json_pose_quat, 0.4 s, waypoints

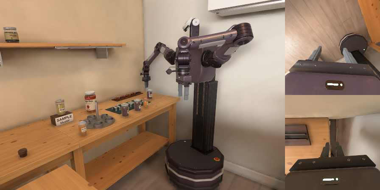R 1 -760 62, 0 0 -100, -93 -36 0, 20. L 445 286 235, 0 1 -100, -38 -93 0, 73. Base. Camera 1144 974 494, -51 -82 -25, -84 54 -3
{"right": {"position": [0.001, -0.760, 0.062], "rotation": [0.001, 0.823, -0.567, 0.001], "gripper": 0.020}, "left": {"position": [0.445, 0.286, 0.235], "rotation": [0.002, -0.981, 0.193, 0.003], "gripper": 0.073}, "base": [0.000, 0.000, 0.000]}

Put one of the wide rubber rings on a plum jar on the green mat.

{"right": {"position": [0.004, -0.759, 0.063], "rotation": [0.003, 0.824, -0.567, 0.001]}, "left": {"position": [0.448, 0.288, 0.233]}, "base": [0.036, 0.011, 0.147]}
